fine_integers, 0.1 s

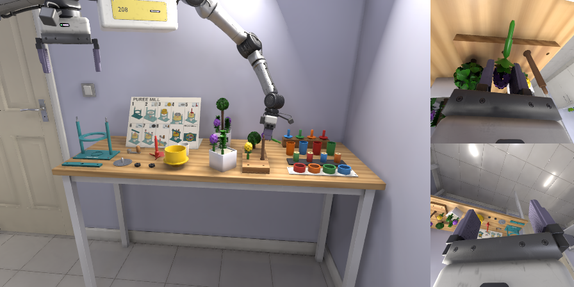R 534 -238 477, 0 0 -100, 0 -100 0, 94. L 223 536 119, 4 -20 -98, 84 -52 15, 31. Base. Camera 1245 -190 503, -87 38 -32, 40 92 -1
53439,-23842,47707,-31410,-6,7,9400,22274,53634,11873,25790,14103,-911,3122,0,0,0

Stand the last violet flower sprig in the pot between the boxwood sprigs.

53443,-23856,47719,-31415,-12,4,9400,22649,49377,15389,23181,14804,-3026,2860,-2,-18,1
